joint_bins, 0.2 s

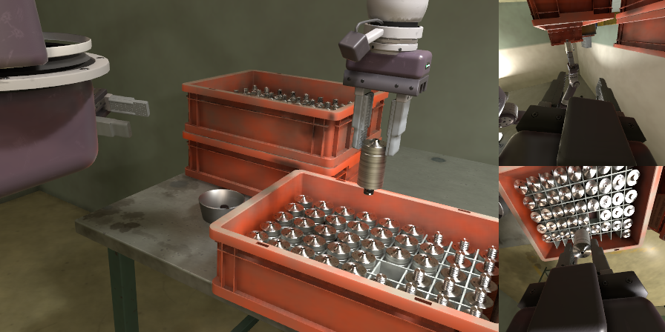R joints 14 38 22 82 1 37 -16, 496 -293 258, 1 1 -100, 3 -100 -1, 35. L joints 25 76 14 91 -96 -88 162, 444 122 227, 32 -95 -3, 91 30 28, 60. Torso joints 879. Camera -93 -479 446, 78 51 -36, 56 -83 3

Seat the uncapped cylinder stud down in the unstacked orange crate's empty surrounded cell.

139 148 128 112 126 123 118 67 128 128 128 128 128 128 128 162 128
